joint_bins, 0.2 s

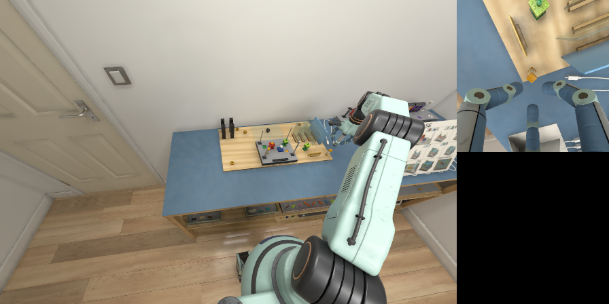R joints 42 64 45 3 68 9, 508 -464 130, 0 1 -100, 62 -79 -1, 32, tips 0 -24 146, 21 12 147, -21 12 147. Torso joints 321. Base. Head -7 53. Camera 41 199 765, 60 -8 -80, -13 -99 0

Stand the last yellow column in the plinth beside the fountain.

129 137 124 128 123 129 58 128 128 128 128 128 128 128 128 128 128 128 128 128 128 128
